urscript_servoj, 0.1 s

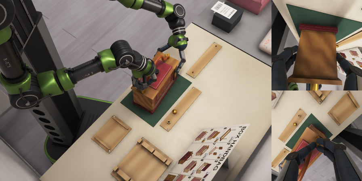R joints -36 -12 109 -11 -58 -163, 390 -16 981, 0 0 -100, -93 -38 0, 0, tips 0 -9 145, 12 7 145, -12 6 145. L joints 23 14 42 69 -72 126, 453 179 872, -26 -77 -59, 95 -32 0, 94, tips 0 56 146, 12 -55 147, -12 -55 147. Torso joints 836. Base. Camera 551 -637 2039, -15 48 -86, 97 24 -4
servoj([-0.6355, -0.2140, 1.8995, -0.1902, -1.0134, -2.8503]) # right
rq_move(255) # right
set_thumb([0.000, -0.009, 0.145]) # right
set_index([0.012, 0.007, 0.145]) # right
set_middle([-0.012, 0.006, 0.145]) # right
servoj([0.3956, 0.2485, 0.7401, 1.2101, -1.2600, 2.1942]) # left
rq_move(64) # left
set_thumb([0.000, 0.056, 0.146]) # left
set_index([0.012, -0.055, 0.147]) # left
set_middle([-0.012, -0.055, 0.147]) # left
set_torso([0.836])
set_base([0.000, 0.000, 0.0000])

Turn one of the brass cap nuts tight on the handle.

servoj([-0.7071, -0.1815, 1.8571, -0.4718, -1.1561, -2.3625]) # right
set_index([0.012, 0.006, 0.145]) # right
set_middle([-0.012, 0.007, 0.145]) # right
servoj([0.3954, 0.2504, 0.7364, 1.2112, -1.2595, 2.1928]) # left
rq_move(94) # left
set_thumb([0.000, 0.046, 0.147]) # left
set_index([0.012, -0.046, 0.148]) # left
set_middle([-0.012, -0.046, 0.148]) # left
set_base([0.000, 0.000, -0.0003])
